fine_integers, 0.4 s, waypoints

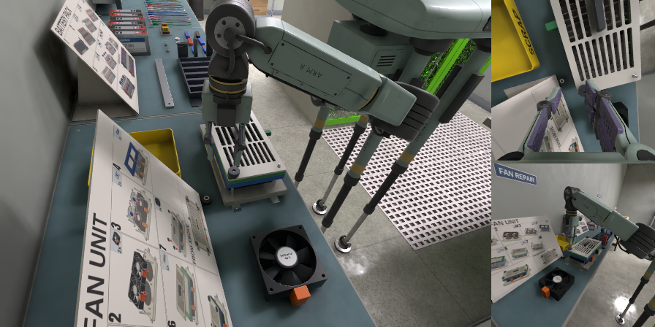R 651 240 147, 1 0 -100, -96 29 -1, 41. Base. Camera 768 625 513, -29 -65 -70, -94 31 9
65067,23998,14734,-18713,25192,-64,4127,0,0,0

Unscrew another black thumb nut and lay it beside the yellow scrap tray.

63513,25397,13730,-6250,30801,18,4130,-1,0,0
